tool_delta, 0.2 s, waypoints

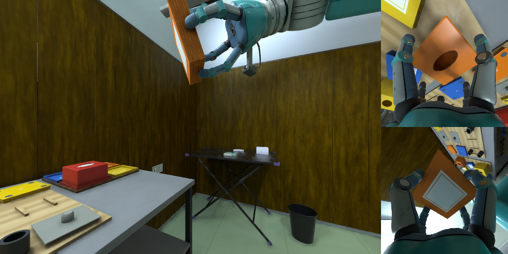R 8 -150 272, -94 34 2, -5 -8 -100, 98, tips 0 -55 124, 54 0 124, 0 56 124, -55 0 124. L -741 146 67, 0 100 0, -89 0 46, 126, tips 0 73 123, 73 0 123, 0 -73 123, -73 0 123. Base. Head 0 0. Camera 244, 0 0 100, 100 0 0

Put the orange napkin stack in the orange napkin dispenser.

R500500500500500500485t500508500i485502499m501482500r515502500 L500500500t500500500i500500500m500501500r501500500 B500500500
